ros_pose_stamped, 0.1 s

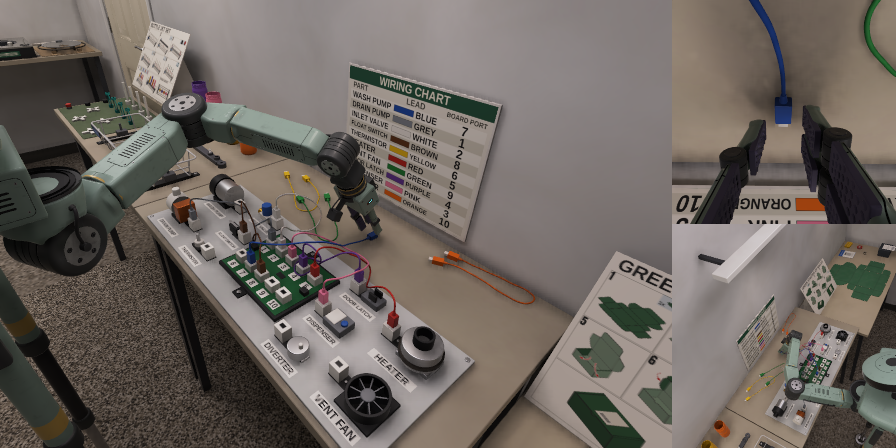R 818 -186 907, 47 0 -88, 0 100 0, 31. Base. Camera 216 -709 1450, 56 60 -57, 74 -67 3
pose: {position: {x: 0.8184, y: -0.1865, z: 0.9071}, orientation: {x: 0.001, y: 0.970, z: -0.002, w: 0.242}}
gripper: {position: 0.0305}
base: {forward: 0.0000, left: 0.0000, turn_left: 0.000}

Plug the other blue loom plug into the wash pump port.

pose: {position: {x: 0.8185, y: -0.1875, z: 0.8851}, orientation: {x: 0.006, y: 0.969, z: -0.003, w: 0.247}}
base: {forward: 0.0001, left: 0.0000, turn_left: 0.000}
